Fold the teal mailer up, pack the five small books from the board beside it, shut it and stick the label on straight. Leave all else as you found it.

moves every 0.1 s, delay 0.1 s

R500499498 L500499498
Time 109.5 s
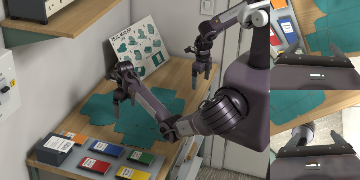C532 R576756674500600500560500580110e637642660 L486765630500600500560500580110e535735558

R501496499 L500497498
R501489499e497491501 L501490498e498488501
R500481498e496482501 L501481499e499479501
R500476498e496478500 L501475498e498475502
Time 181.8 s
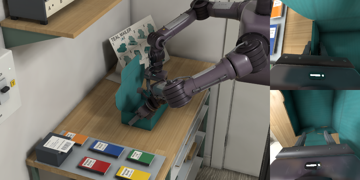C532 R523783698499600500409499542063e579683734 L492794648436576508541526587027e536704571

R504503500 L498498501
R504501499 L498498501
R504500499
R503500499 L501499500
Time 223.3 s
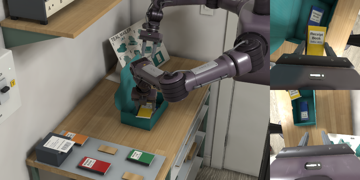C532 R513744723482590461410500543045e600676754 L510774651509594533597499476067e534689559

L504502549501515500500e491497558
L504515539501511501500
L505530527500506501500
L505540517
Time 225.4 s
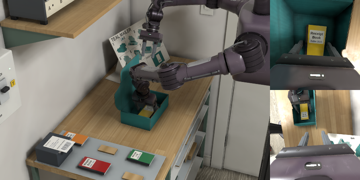C532 R513744723482590460410500543045e600676754 L512796675516594531590499457086e534699594

L500476495
L499454490500499501506
L496448483500497501500
L494456475500495500500e493478471
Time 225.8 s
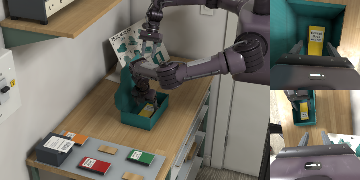C532 R513744723482590460410501543045e600676754 L511786674515594531590500457086e532695588

L488472463500490499500
L484488453500485499500
L482497448500482499500
L481498448500482500500
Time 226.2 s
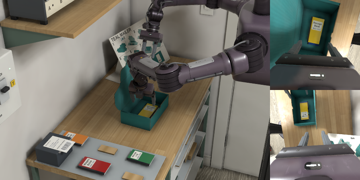C532 R513744723482590460410500543045e600676754 L506774659510594533596500471092e531689571

L481498448500482500500
L481499449500482500500
L481500452500482500500
L480500456500482500500e511495476
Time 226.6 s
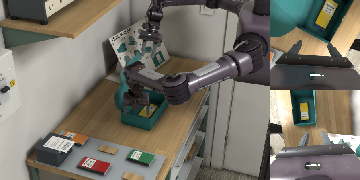C532 R513744723482590460410500543045e600676754 L497773636500594534600500499092e536688552

L479501459500481500500
L478501462500481500500
L479503464500481500500
L478502465500481500500
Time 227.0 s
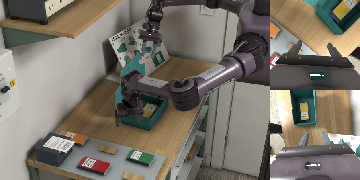C532 R513744723482590461410500543045e600676754 L488774618491594533596500527092e542687541

L479502466500481500500
L479502466500481500500
L478502466500481501500
L478503466499481500500
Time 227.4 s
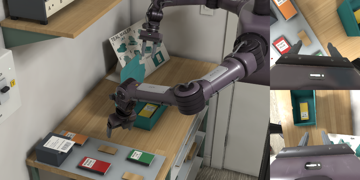C532 R513744723482590461410500543045e600676754 L478775603482594529584499554092e545687537

L479503466499481500500e499499501
L479502467500481501500e499499501
L478501466500481501500e498501503
L479502466500481500500
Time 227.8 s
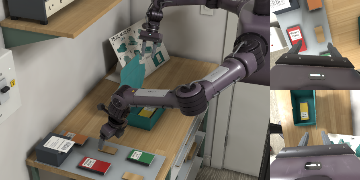C532 R513744723482590461410500543045e600676754 L468777588474594523565500576092e546687535

L479502466500481500500
L480502468500482500500
L489501481500489501500
L498499494
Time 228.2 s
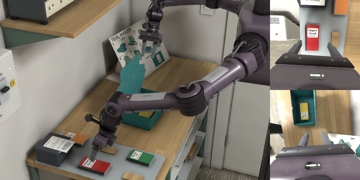C532 R513744723482590461410500543045e600676754 L458778573469594515541499591092e545688537

hold
L502498501499500500500
hold
hold
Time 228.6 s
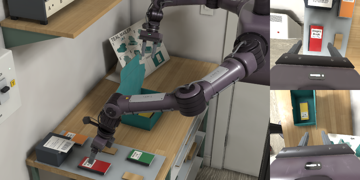C532 R513744723482590461410500543045e600676754 L457778571468594513538500592092e546688537

hold
hold
hold
L502499502
hold
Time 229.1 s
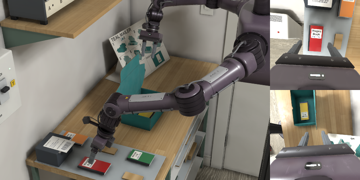C532 R513744723482590461410500543045e600676754 L457778571468594513538500592092e545688537

hold
hold
L495517505
L489534509
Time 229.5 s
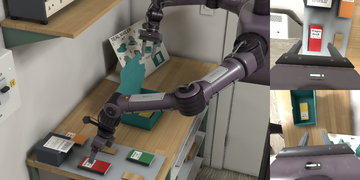C532 R513744723482590461410500543045e600676754 L457778572468594513538500592092e545688537

L490535508
L493524504
L498514501
L502507500500500501466
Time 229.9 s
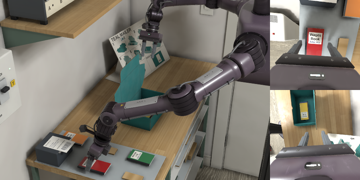C532 R513744723482590461410501543045e600676754 L453791575469594513538500592092e541695547

L503503500
hold
hold
hold
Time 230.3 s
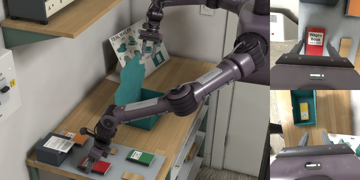C532 R513744723482590461410500543045e600676754 L452794575468594513538500592077e541696548

hold
hold
hold
hold
L507478502500506500500
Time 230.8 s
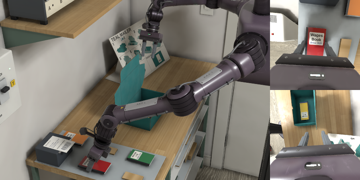C532 R513744723482590461410500543045e600676754 L452794575468594513538500592067e541696548

L512459505500513500500e503477480
L518460510500517500500
L523472518500518499500
L526482524500518499500
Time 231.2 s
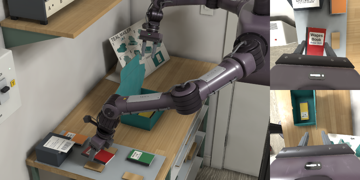C532 R513744722482590461410500543045e600676754 L458781579471594519556500583067e543689540

L527490528500518500500
L527494530500518500500
L527494530500518500500
L528493529501517500500
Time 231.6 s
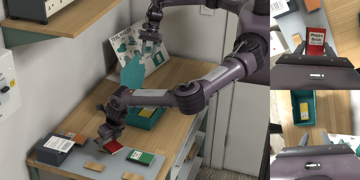C532 R513744723482590461410501543045e600676754 L469777591478594526576500565067e545687536

L528493528501517499500
L527494530500518499500
L527494532500518500500
L527495534500518500500e491498511
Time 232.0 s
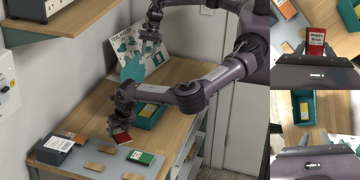C532 R513744723482590461410500543045e600676754 L480774604486594531591500542067e545686536

L525496537500518500500
L523497542500518500500
L522499545500517500500
L521500546500516500500
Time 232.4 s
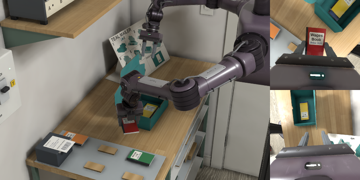C532 R513744723482590461410500543045e600676754 L491773621495594534599500516067e542686541

L520500546500516500500
L520500546500517500500e483502538
L520499547500517500500e484500541
L520499547500516500500e487501542
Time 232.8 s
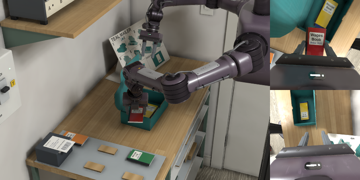C532 R513744723482590461410500543045e600676754 L499773641504594534600500491067e535688555

L520500547501516500500e489502544
L520500546501516500500
L519502544500515501500
L516513537500512501500
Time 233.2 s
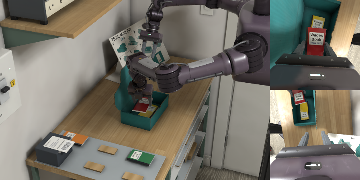C532 R513744723482590461410500543045e600676754 L507774662512594532594499467067e530688572

L512527529500508500500
L508537520
L505539512
L503529505501500501500
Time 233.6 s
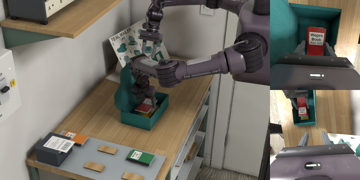C532 R513744723482590460410500543045e600676754 L512787675516594530590499457067e531693589

L502517500501500501519
L501507498
L501502498500500500500
hold
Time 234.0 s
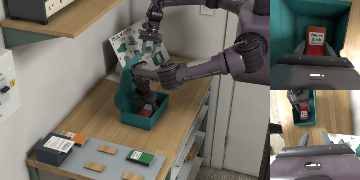C532 R513744723482590461410500543045e600676754 L512794676515594531590500457067e533698593

hold
hold
hold
hold
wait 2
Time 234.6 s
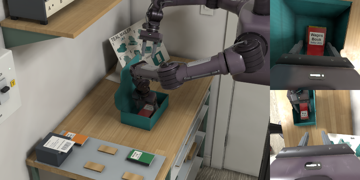C532 R513744723482590460410500543045e600676754 L512794676515594531590500457086e533698593

hold
L501500497
hold
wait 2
L500477495
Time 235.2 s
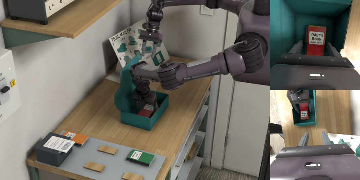C532 R513744723482590460410500543045e600676754 L512794675515594531590500457086e533698593

L499456489500499500506
L498453482500496500500e491477475
L499462475500492500500
L499477469500487500500
